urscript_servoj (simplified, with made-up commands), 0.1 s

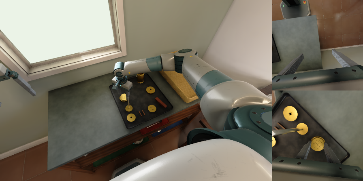R joints 69 32 -93 91 -109 76 -63, 609 -169 34, 0 0 -100, 82 57 0, 56. L joints 122 -18 139 94 56 56 128, 640 335 288, 0 0 -100, 0 100 0, 128. Torso joints 772. Base. Head -26 52. Camera 125 -34 731, 56 -27 -79, -44 -90 0
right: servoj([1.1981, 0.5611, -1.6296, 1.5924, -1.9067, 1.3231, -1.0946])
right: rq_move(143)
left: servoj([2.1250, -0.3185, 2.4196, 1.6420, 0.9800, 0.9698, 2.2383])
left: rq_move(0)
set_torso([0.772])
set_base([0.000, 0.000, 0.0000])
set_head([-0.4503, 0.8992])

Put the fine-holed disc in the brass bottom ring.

right: servoj([1.1968, 0.5607, -1.6301, 1.5919, -1.9079, 1.3220, -1.0942])
right: rq_move(162)
set_base([0.000, 0.000, -0.0001])
